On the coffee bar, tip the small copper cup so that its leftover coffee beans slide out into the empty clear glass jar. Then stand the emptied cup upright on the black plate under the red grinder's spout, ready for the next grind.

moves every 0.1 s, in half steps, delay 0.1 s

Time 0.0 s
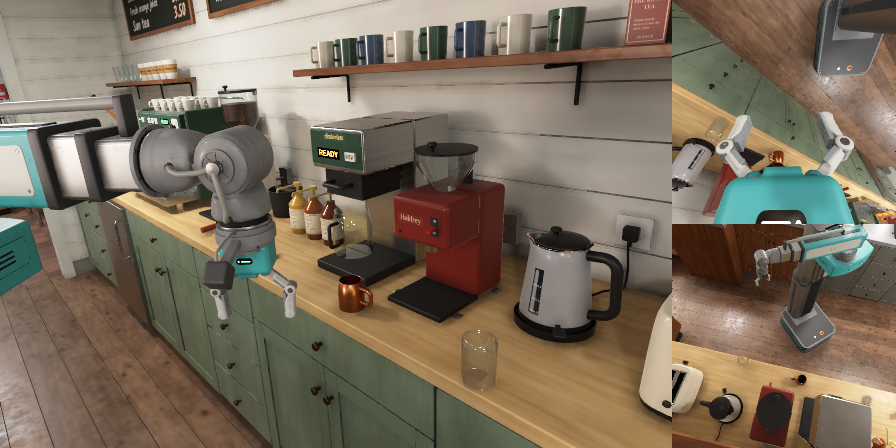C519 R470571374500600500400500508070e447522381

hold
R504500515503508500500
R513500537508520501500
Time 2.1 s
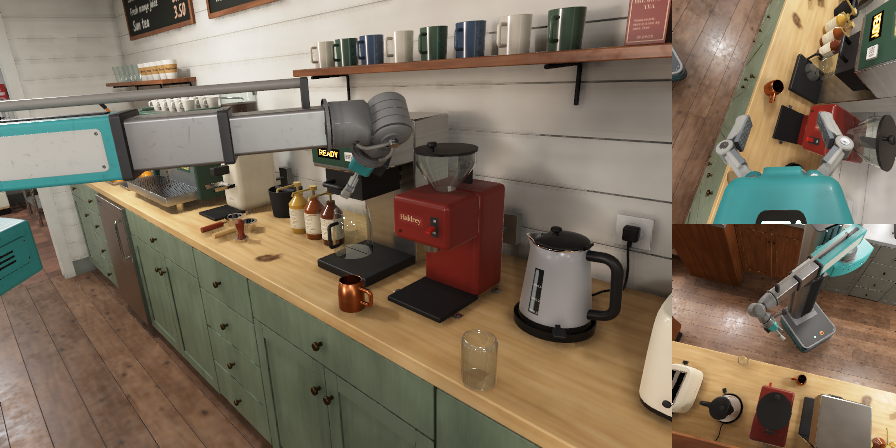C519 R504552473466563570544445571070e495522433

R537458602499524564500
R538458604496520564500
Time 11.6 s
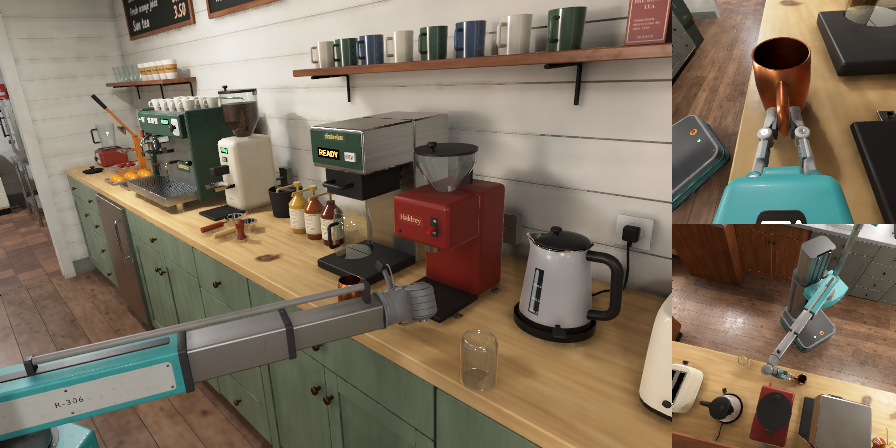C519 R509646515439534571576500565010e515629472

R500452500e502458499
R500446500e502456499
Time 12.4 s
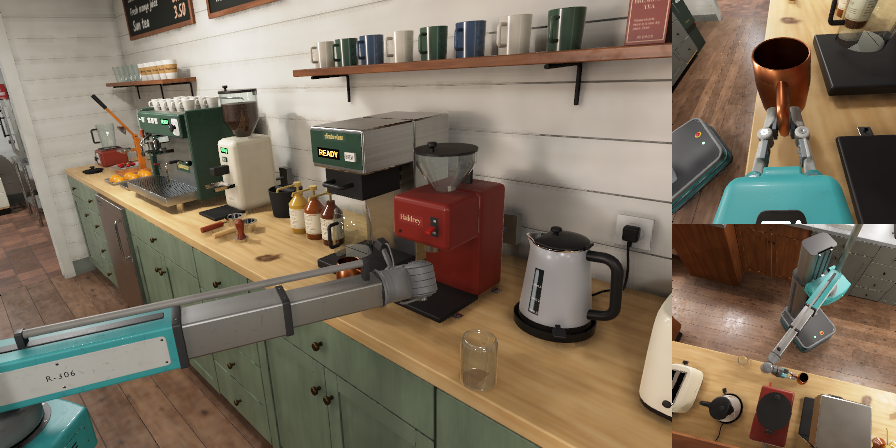C519 R509632515439534571576500565010e515616472

R489498459501516502500
R481498437500526500500
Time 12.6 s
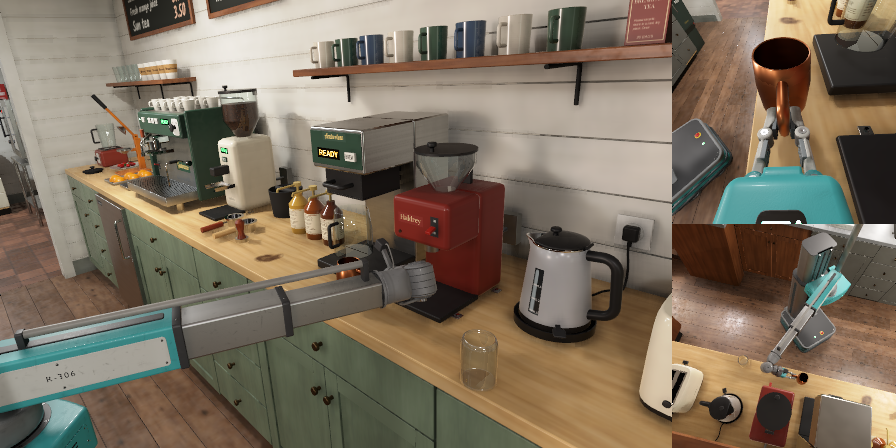C519 R509632514440534573577500563010e514616471

R478500422500532500500
R473498410500538500500
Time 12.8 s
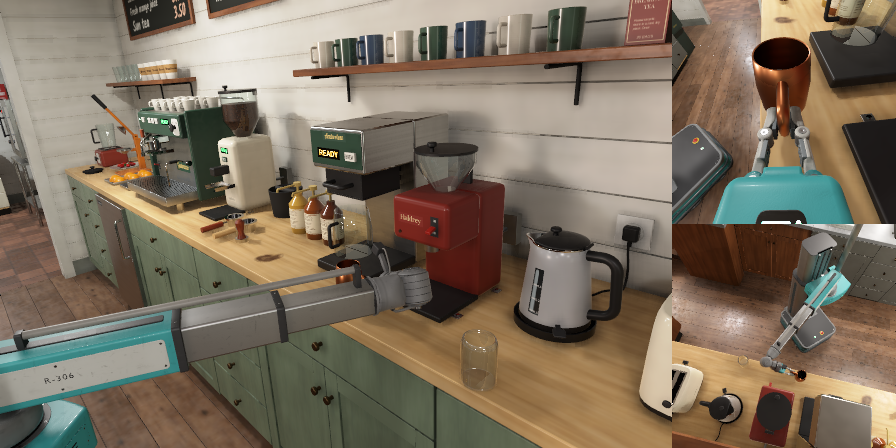C519 R507632508447534578583500556010e509616462

R471498404501542502500
R468498404500544500500
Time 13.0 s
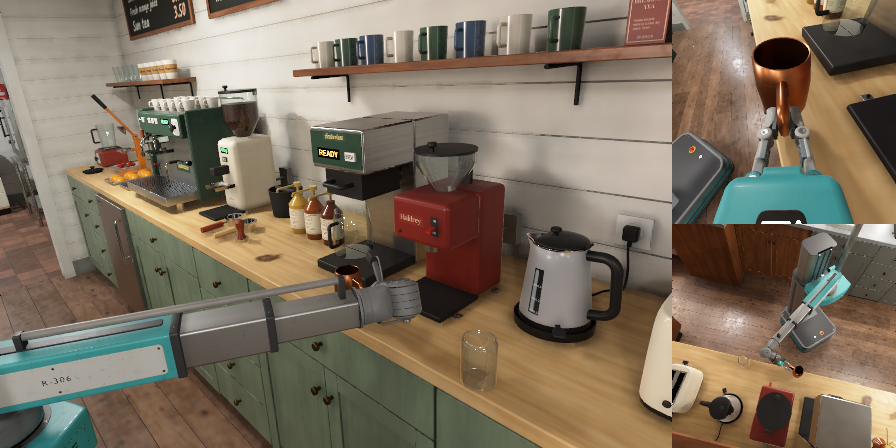C519 R504632498459534585590500543010e500616450

R468498404500544500500
R469498405500546500500
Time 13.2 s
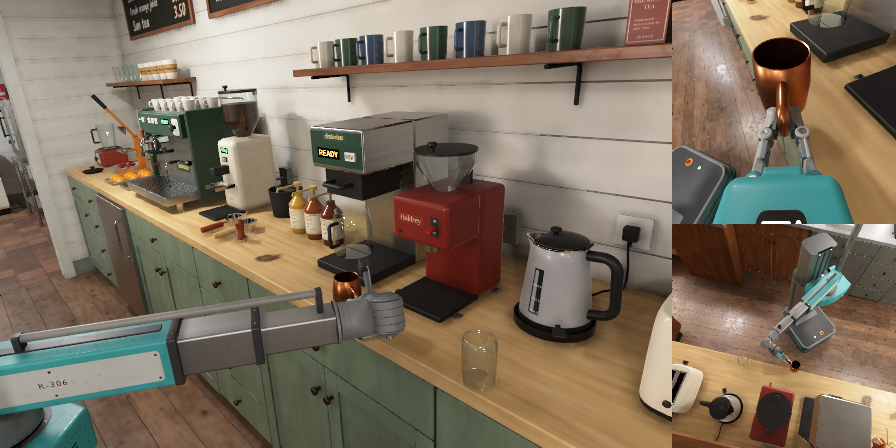C519 R501632487474534591596500528010e489616438

R474500407500548500500
R476500410500548500500
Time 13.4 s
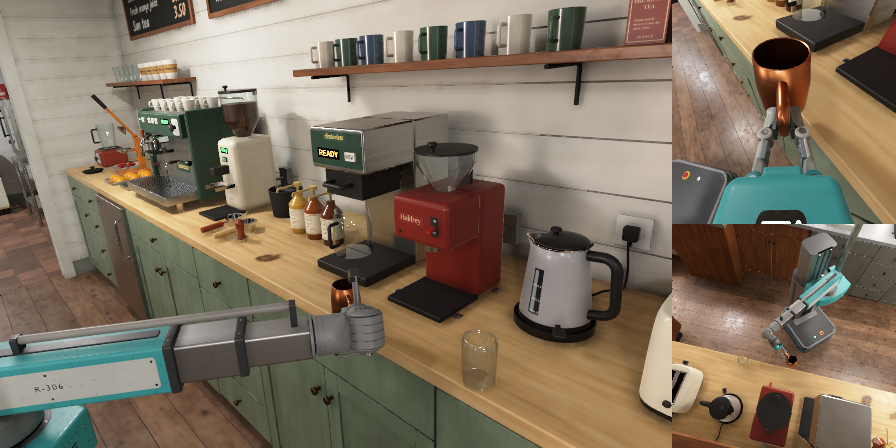C519 R498632476490533594599500511010e478616428

R480500412500548500500
R484498414500550500500
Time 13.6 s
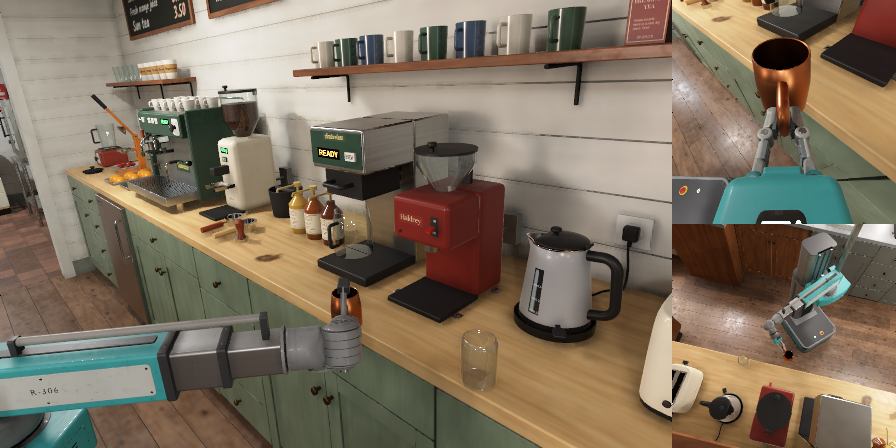C519 R495632466507534594600500492010e467616419

R488498418500550500500
R498500423500548500500
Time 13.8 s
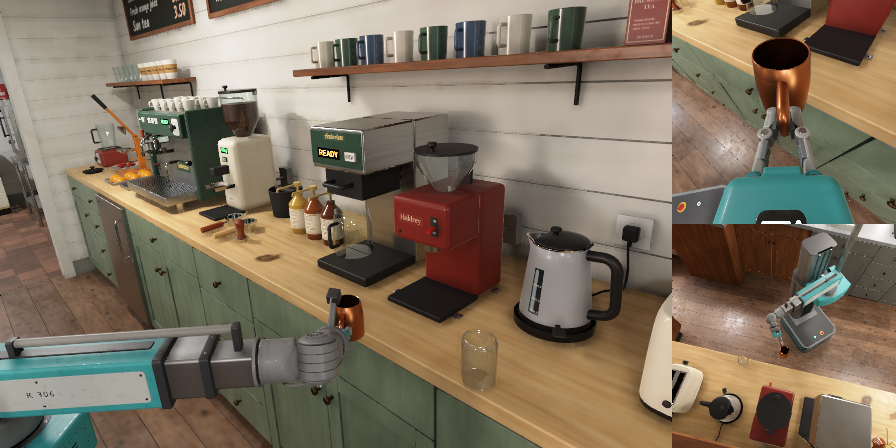C519 R493632456525534591596500474010e456616412

R508500425500548500500
R519498429500550500500
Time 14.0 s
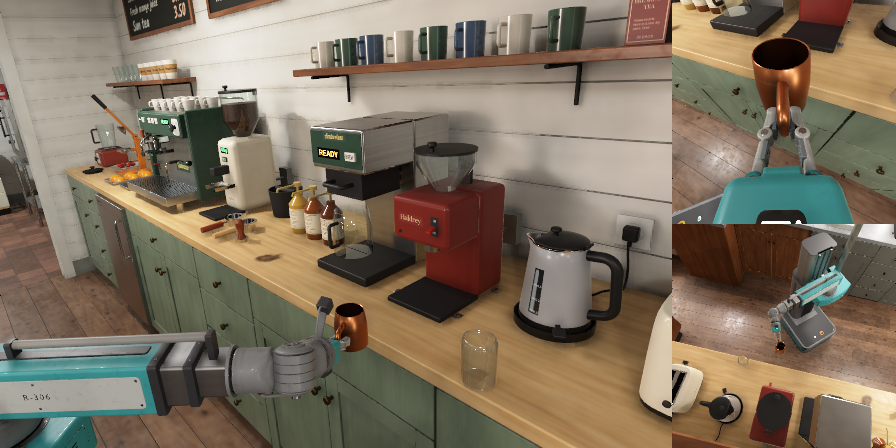C519 R493632448541534585590500457010e448616408

R530498433500550500500
R548500436500548500500
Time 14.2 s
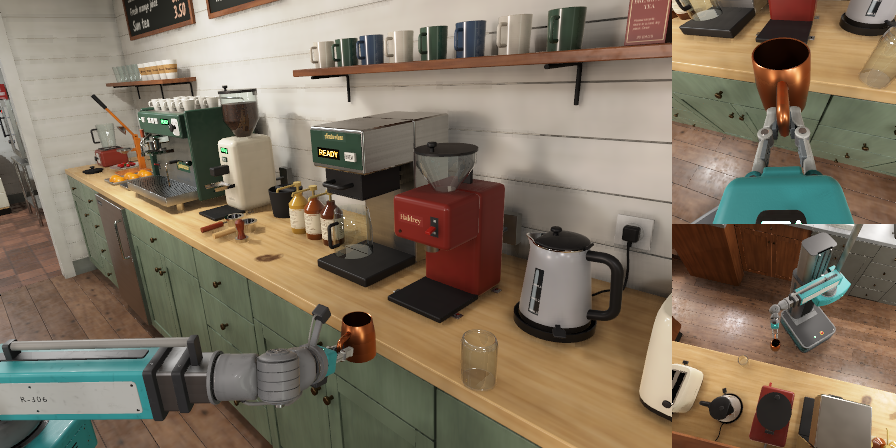C519 R494632440556533576580500440010e442616405

R564500440500548500500
R581498447499546498500
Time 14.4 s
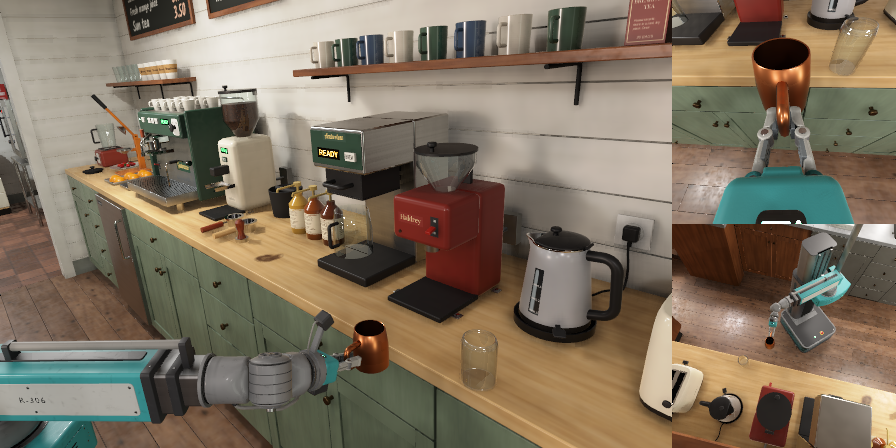C519 R499632433569534564568501427010e441616403

R593498455499544498500
R601498464500538500500
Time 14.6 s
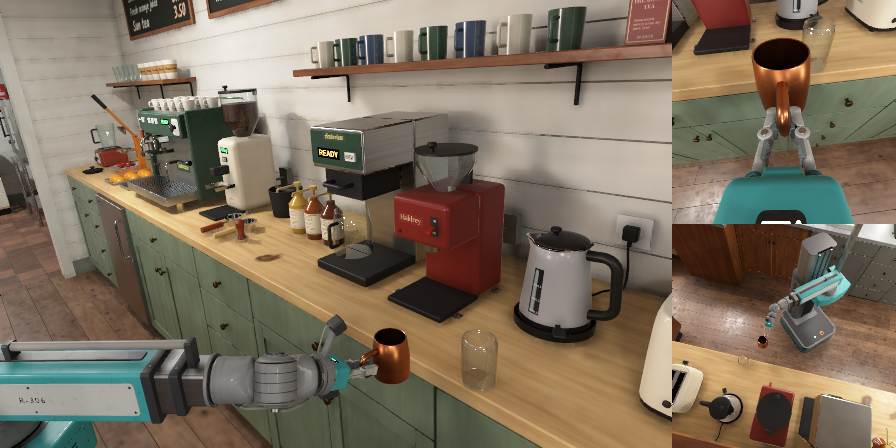C519 R507632426579534551554500416010e444616404

R606498473500534500500
R608498479500530500500
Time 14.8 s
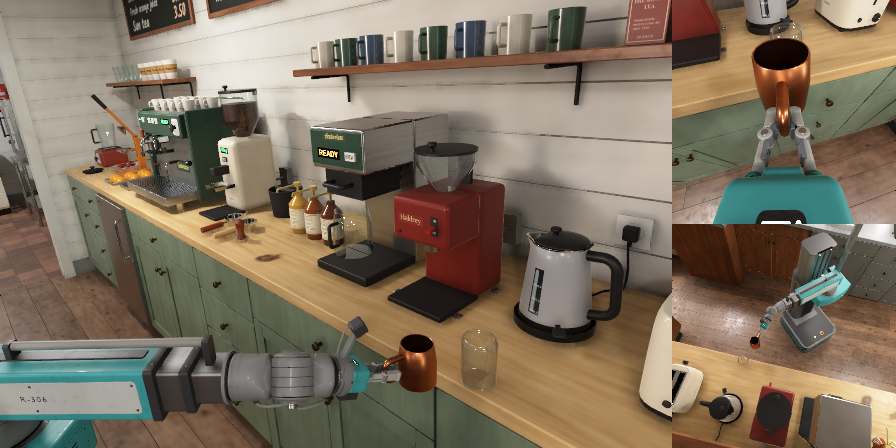C519 R518632422586534539541500409010e451616405

R605498484500526500500
R593498492500520500500
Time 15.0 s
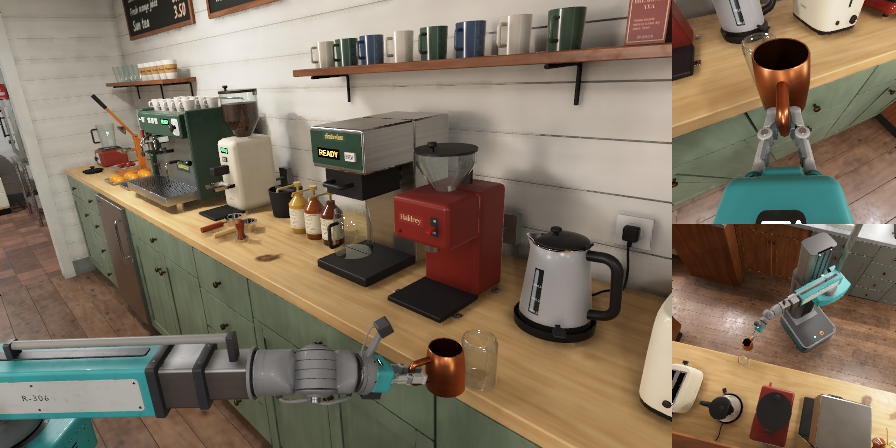C519 R529632420590534529530501405010e461616407

R578498496500516500500
R558498498500512500500
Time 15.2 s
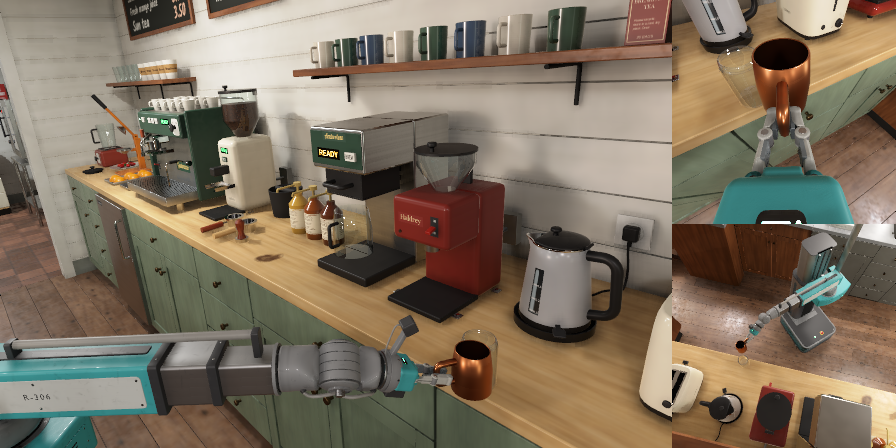C519 R540632418592534521523501403010e470616409

R538498499499508498500
R521498500
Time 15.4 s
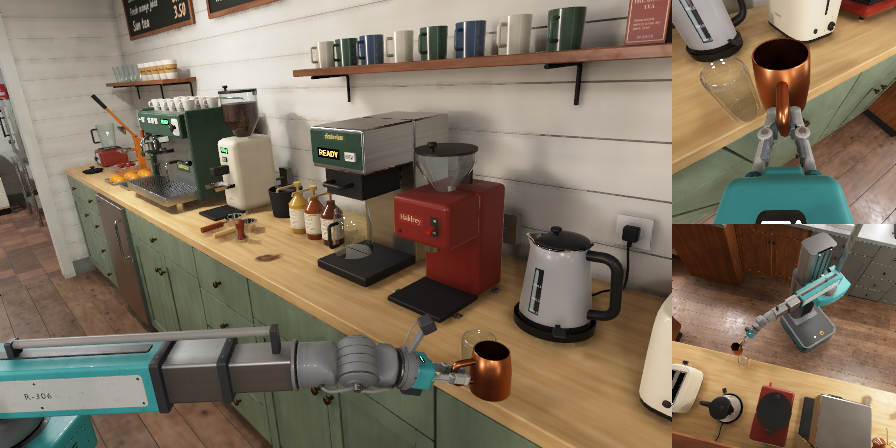C519 R546632418593534517518501402010e476616410

R511498501500502500500
hold
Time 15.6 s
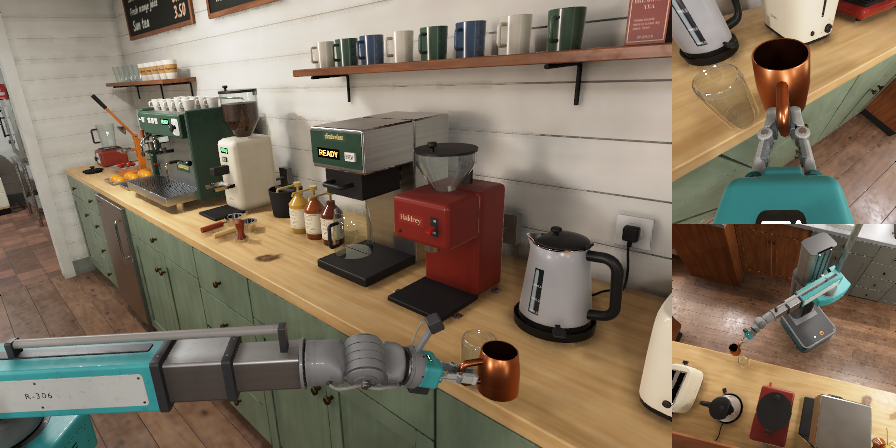C519 R549632418593534515516500401010e479616411

hold
hold
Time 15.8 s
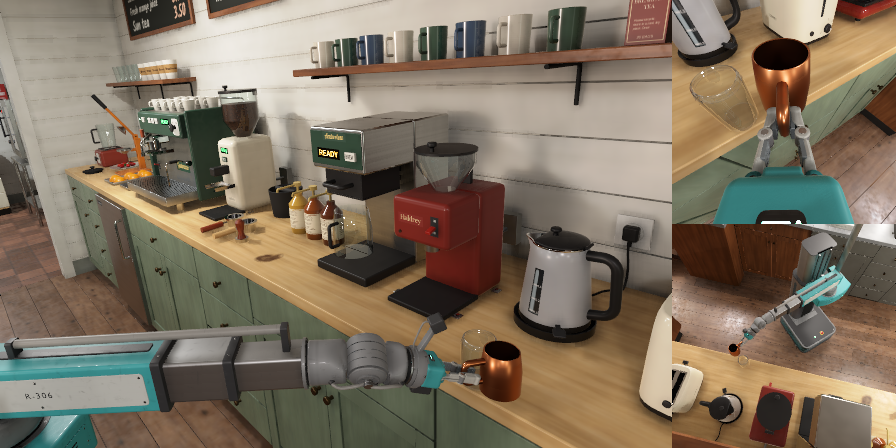C519 R549632418593534515516500401010e479616411

hold
R502498499487500498500
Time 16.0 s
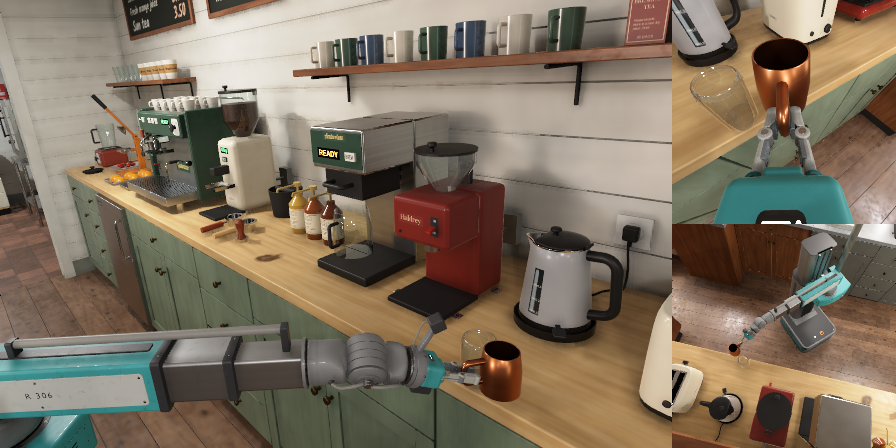C519 R549632418593534515516500401010e479616411

R503496497472498495500
R503494497459498492500
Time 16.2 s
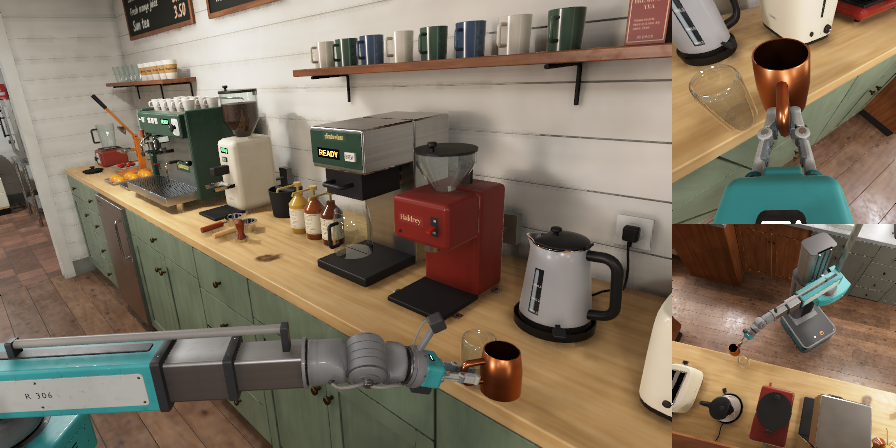C519 R550632418593534514516497401010e479616411

R506492498451498492500
R507488499447496490500
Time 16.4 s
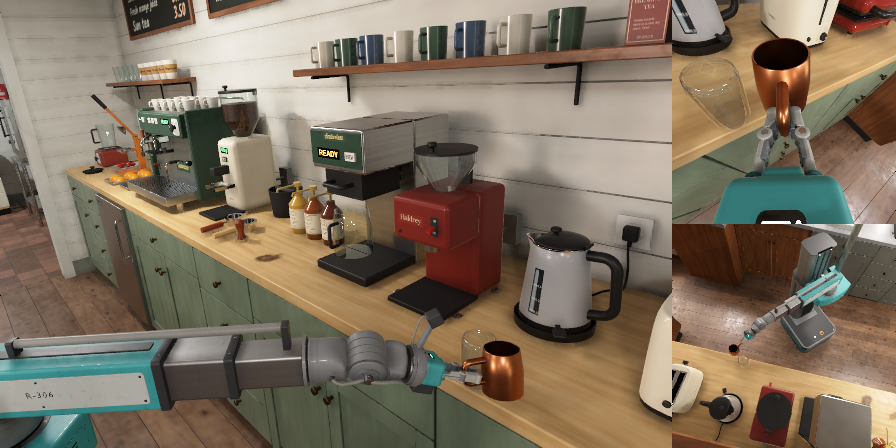C519 R550632417594533509516481403010e480616413

R507484502444496490500
R507480505443496488500
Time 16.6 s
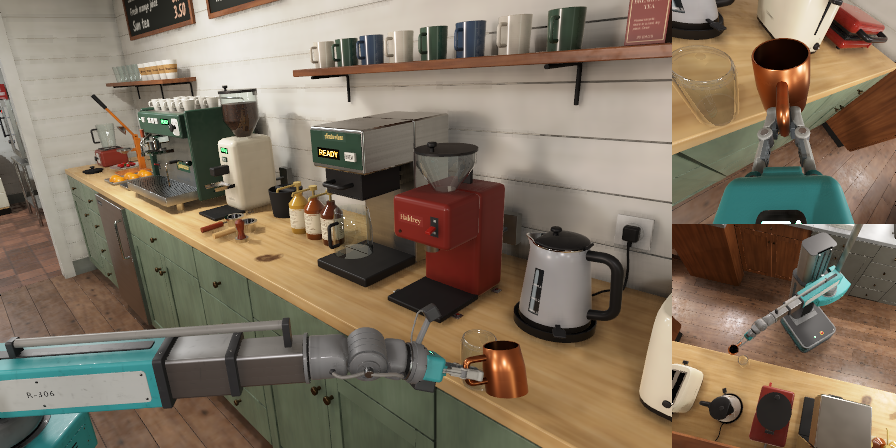C519 R551631417595531504517462409010e480616415

R505478509441494487500
R505474512441494487500
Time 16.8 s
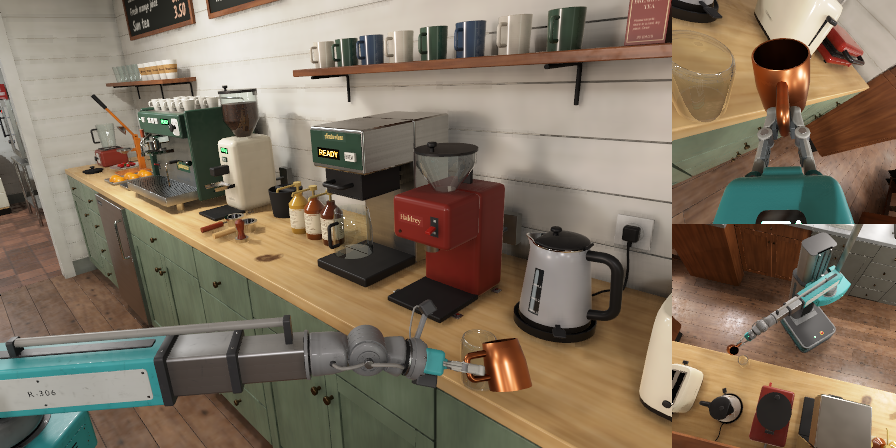C519 R552629418596527499516442420010e480616417

R501472517441494487500
R498474520444494487500
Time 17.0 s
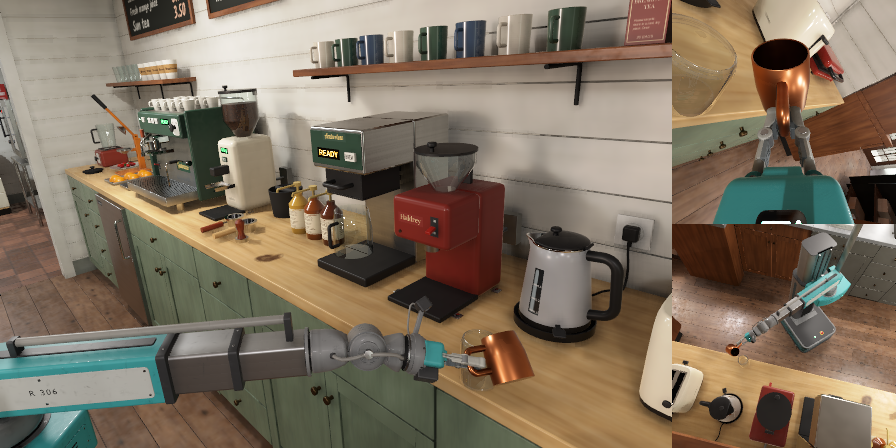C519 R552627419597522496514425436010e480616419

R498474520446494488500
R498478520450496490500
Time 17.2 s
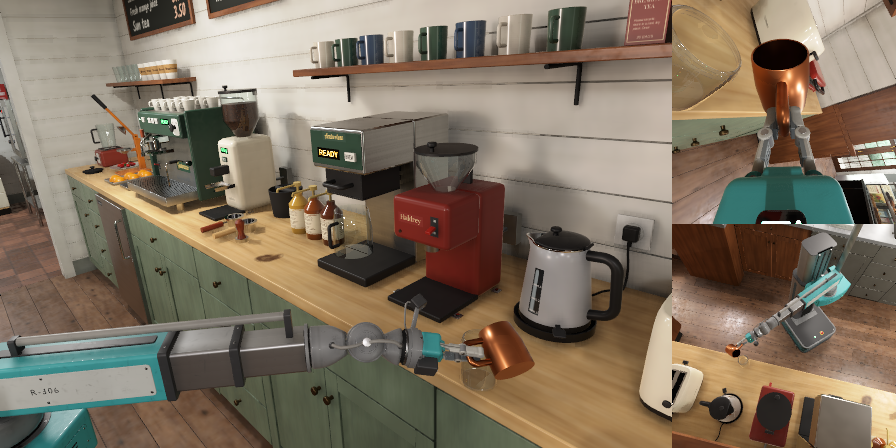C519 R552624421598516494512412453010e479616422

R497482521454496492500
R496484517458496494500
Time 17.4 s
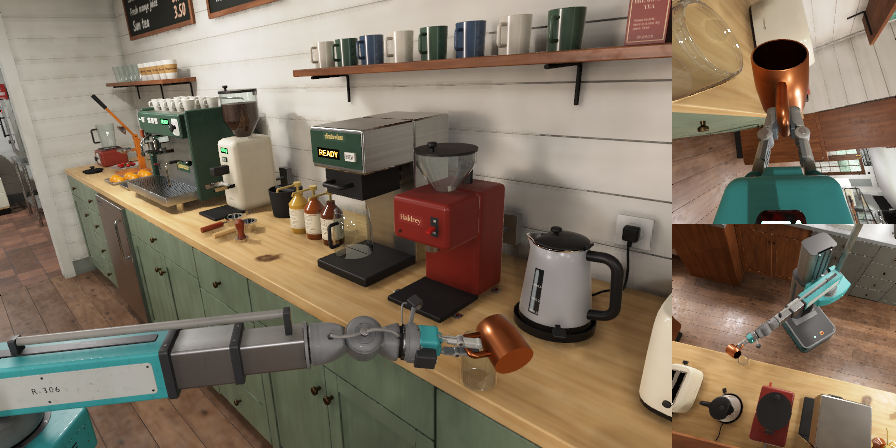C519 R552621423599512493509405472010e479616424

R496486514462496495500
R498488513465496496500
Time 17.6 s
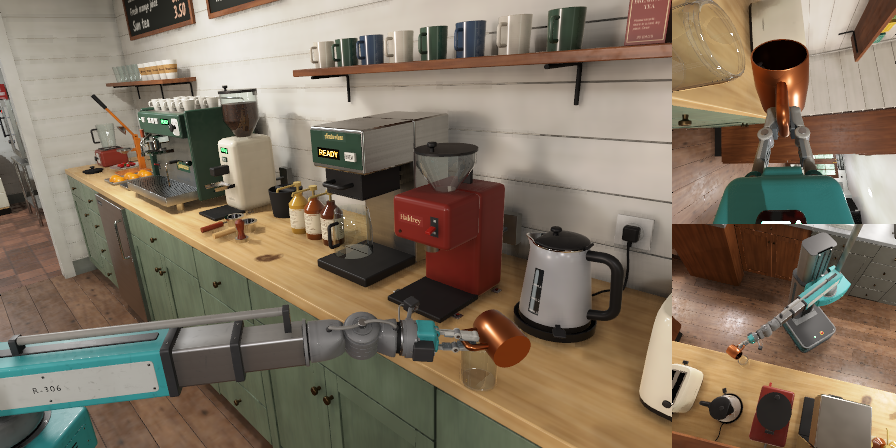C519 R551620425599508493507401488010e478616426

R498488513468498496500
R498490513473498496500
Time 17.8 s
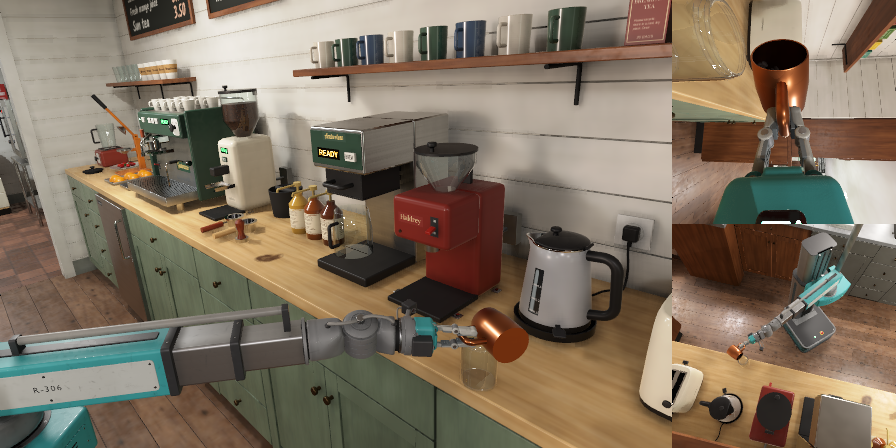C519 R551619427600506494506400502010e478616427

R498492510476498497500
R498492507479500497500
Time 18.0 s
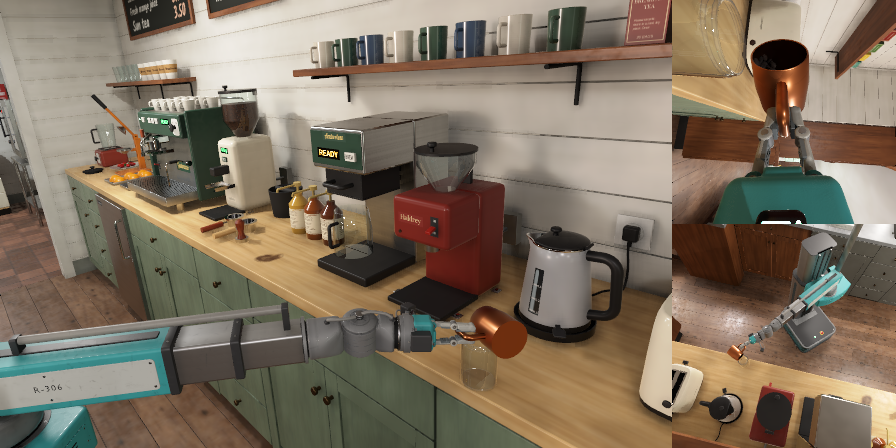C519 R551618428600504494505401512010e478616428

R498494507482500497500
R498494507482500497500
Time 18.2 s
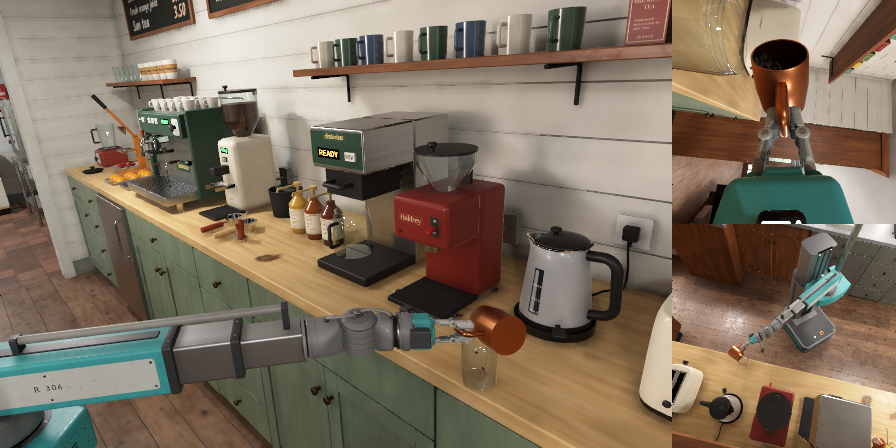C519 R551617429600502494504402520010e478616429

R498494507480500498500
R498494507480500498500
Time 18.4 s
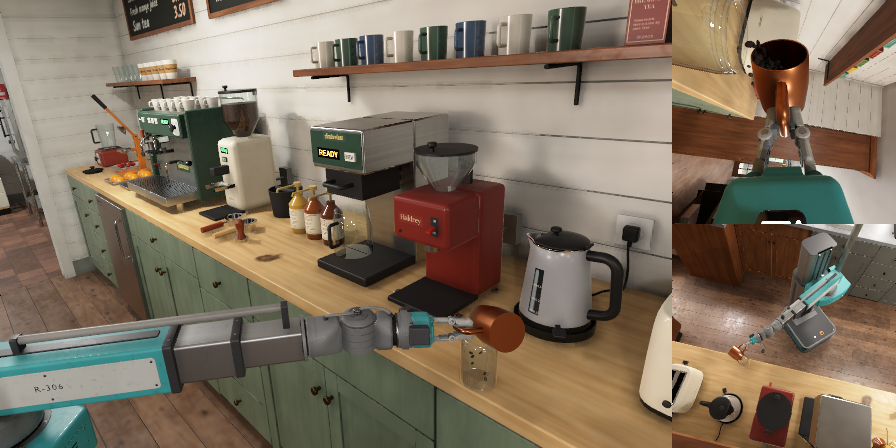C519 R551616430600501494503404527010e477616430

R499494508482500497500
R499494508483500499500
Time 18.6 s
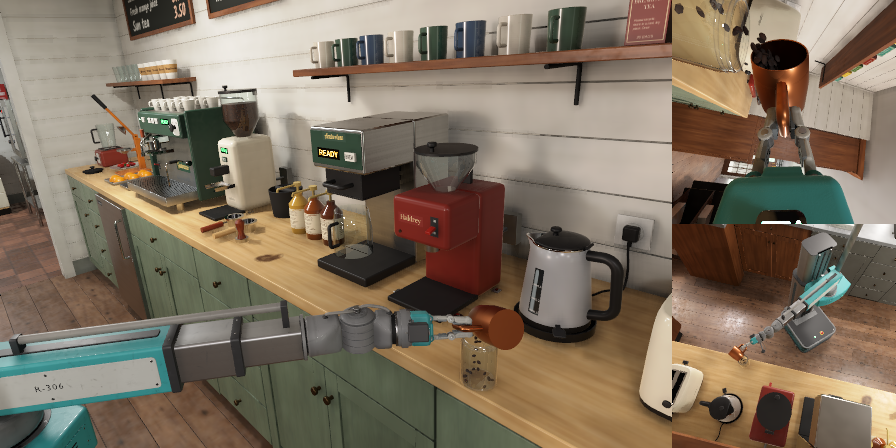C519 R550616431600500494503406535010e477616430

R498496510483500499500
R496494508480500498500
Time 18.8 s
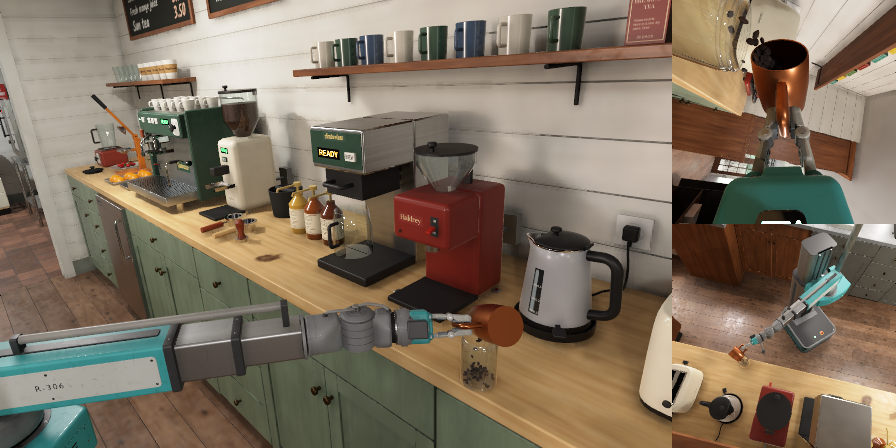C519 R550616432600499494502409541010e477616431

R496494508480500498500
R498496510482502500500
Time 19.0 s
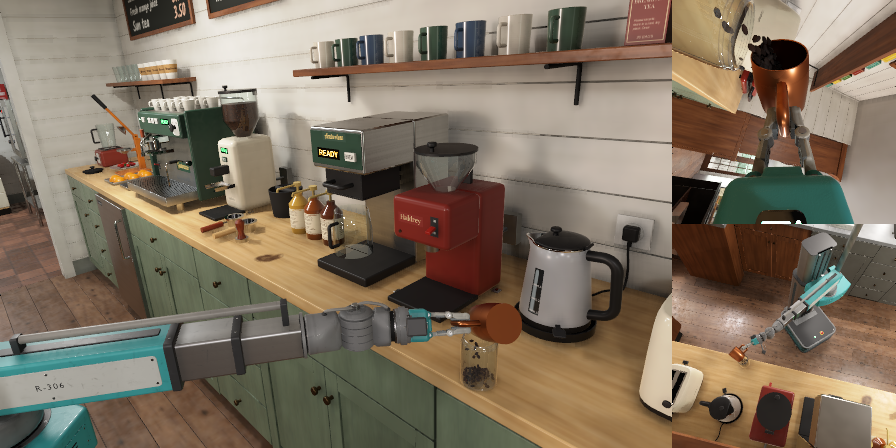C519 R550615432600499494502412547010e477616432

R498496510480502498500
R498494510480502498500
